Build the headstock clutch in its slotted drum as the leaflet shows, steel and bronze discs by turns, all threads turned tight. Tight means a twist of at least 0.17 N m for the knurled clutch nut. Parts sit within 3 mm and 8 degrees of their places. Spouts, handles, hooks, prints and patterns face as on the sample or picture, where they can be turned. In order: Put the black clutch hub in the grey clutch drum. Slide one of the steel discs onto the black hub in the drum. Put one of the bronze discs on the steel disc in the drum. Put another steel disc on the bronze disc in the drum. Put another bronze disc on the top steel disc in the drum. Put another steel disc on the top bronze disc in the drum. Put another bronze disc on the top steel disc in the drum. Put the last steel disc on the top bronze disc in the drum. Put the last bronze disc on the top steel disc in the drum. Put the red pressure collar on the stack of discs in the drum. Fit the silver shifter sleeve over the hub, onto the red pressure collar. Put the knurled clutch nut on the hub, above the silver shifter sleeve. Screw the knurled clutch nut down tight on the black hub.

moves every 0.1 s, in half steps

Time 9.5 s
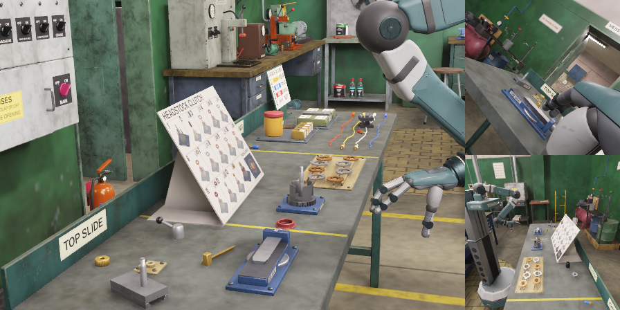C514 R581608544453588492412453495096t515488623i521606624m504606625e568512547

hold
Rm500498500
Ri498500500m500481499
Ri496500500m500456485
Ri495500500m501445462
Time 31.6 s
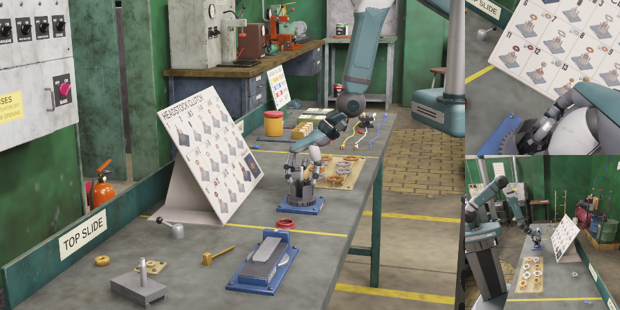C514 R541614638492597477405500532033t515514625i515581625m507544569e599480644

Ri500508500m500499505
Ri500501500m500500503
Rm500500502
hold
hold
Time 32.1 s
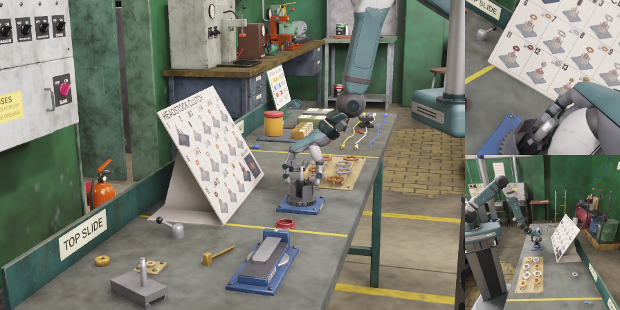C514 R541614638492597477405500532040t515509624i515585625m507544574e599480644

R500486500
R500462500
R503440504
R508426509502500500500
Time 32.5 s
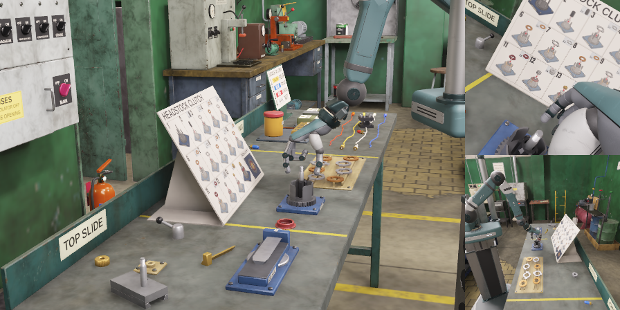C514 R541605638492597477405500532041t515509624i515585625m507544574e604474644

R522440528507498496500
R543472559513496495500
R553494577517496494500
R556500584517496494500
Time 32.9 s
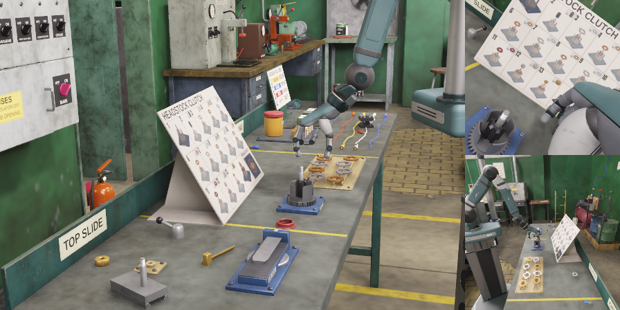C514 R550599652496599487404500529040t515509624i515585625m507544574e613466649

R558502584519498494500
R560504584519498494500
R559504586519498494500
R559502588519498494500
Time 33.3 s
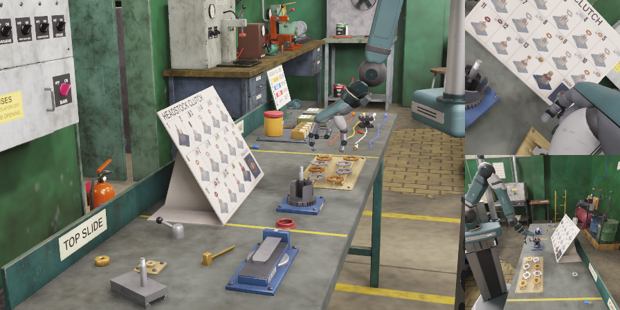C514 R562600668499600499404500528040t515509624i515585625m507544574e617464657

R559502588519500494500
R561504588519500494500
R561504588519502494500
R561504588519502494500
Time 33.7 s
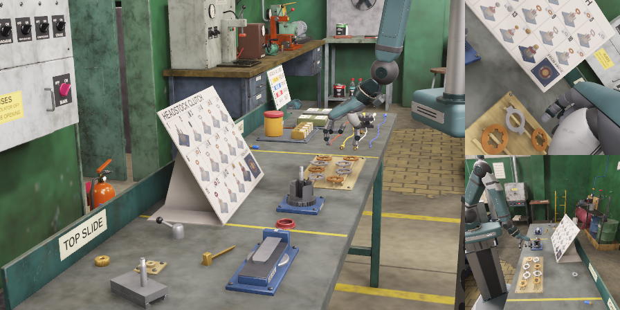C514 R576600689504599514404500528040t515509624i515585625m507544574e622463665

R559502588519504494500
R558502584517504494500
R552504575515504495500
R541502561513504495500
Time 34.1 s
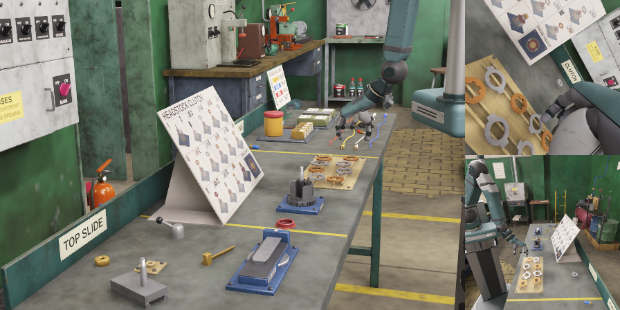C514 R587601705508596526405500531040t515509624i515585625m507544574e626463674

R528502539507502496500
R514500518
R505500505502500500500
hold
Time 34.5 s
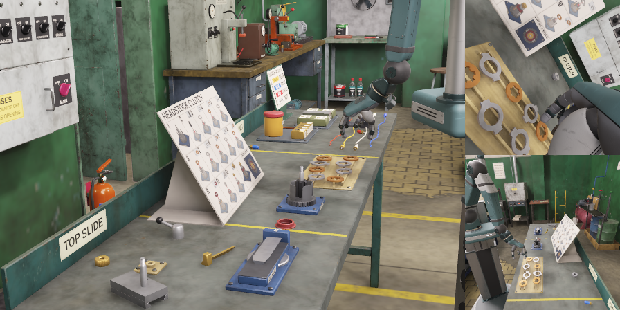C514 R590601709510595529405500531040t515509624i515585625m507544574e628464676

hold
R491520498492506502500
R478544492487512505500
R469560490481518508500
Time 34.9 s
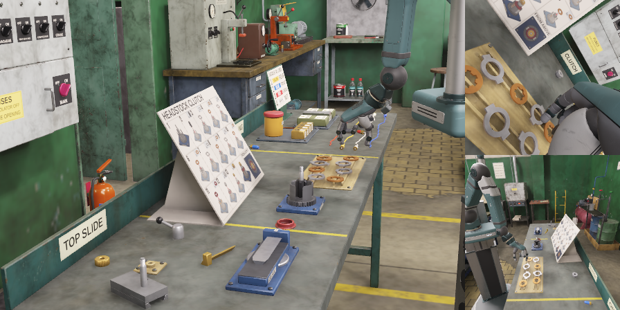C514 R587608708509597522407500537040t515509624i515585625m507544574e624467679

R465568487480522510500
R466568485480522510500
R472564485484520510500
R482552491489512506500
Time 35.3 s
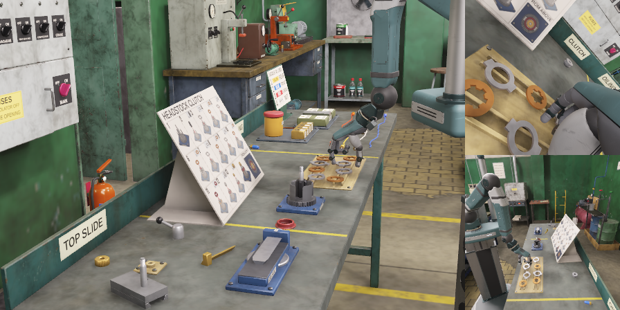C514 R580622704504600507414500551040t515509624i515585625m507544574e612480684

R491538496
R499520496
hold
R500500500
hold
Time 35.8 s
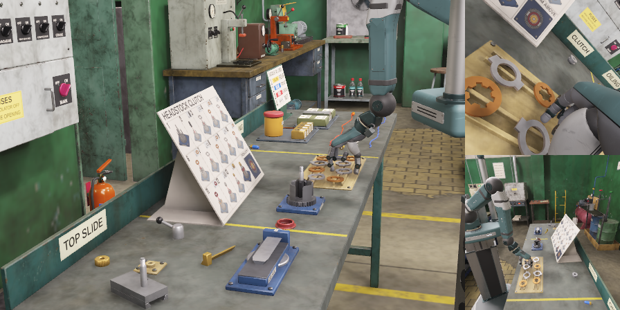C514 R580626704504600506414500552040t515509624i515585625m507544574e609485686

Rt500506500i500495500
hold
Ri500495500
Rt500504500i500495500
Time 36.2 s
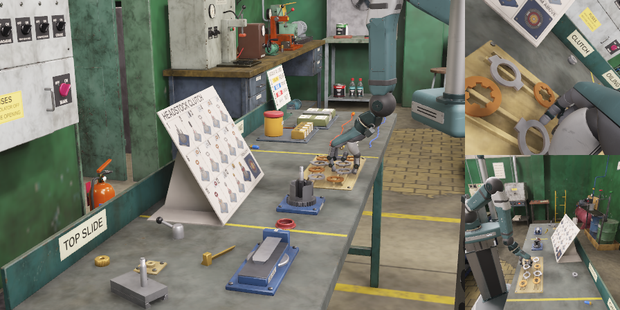C514 R580626704504600506414500552033t515514624i515580625m507544574e609485686

Ri500495500
Rt500503500i500499500
Rt501502500i501497500
Rt501503500m500500498
Rt501504500i501495500m500500497
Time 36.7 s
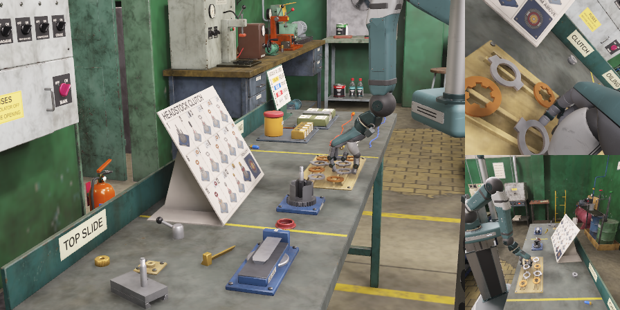C514 R580626704504600506414500552031t515515624i515578625m507544573e609485686

Ri500496500m500500497
Rm500500497
Rt500504500m500500497
hold
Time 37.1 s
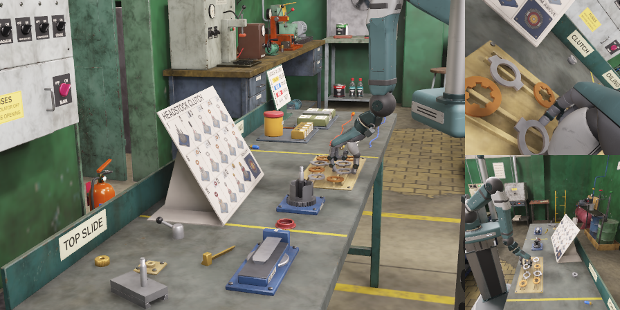C514 R580626704504600506414500552030t515515624i515578626m507544569e609485686

R500496498
R496476493
R490456482498498502500
R474452454495496503500
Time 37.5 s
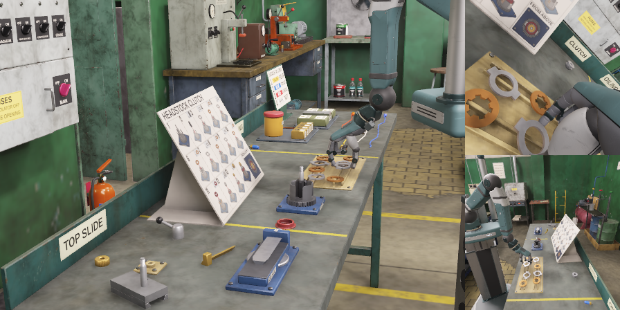C514 R578620701503600505414500551030t515515624i515578626m507544568e611481683

R457456429491492504500
R448460417489490506500
R447462413489490506500
R447462413489490506500t500503500
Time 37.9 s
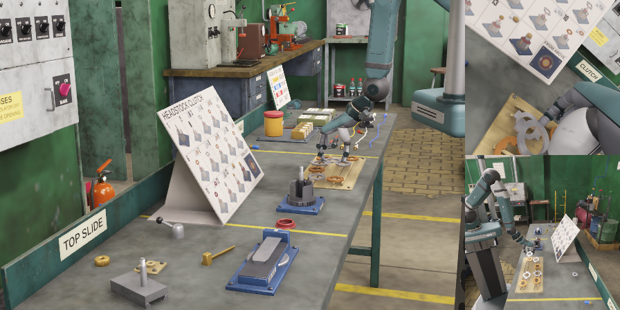C514 R567611683499600497410500544030t515515624i515578626m507544568e611473670

R447462413489492504500
R447464411487492505500
R447464411489492504500
R447466411489492506500
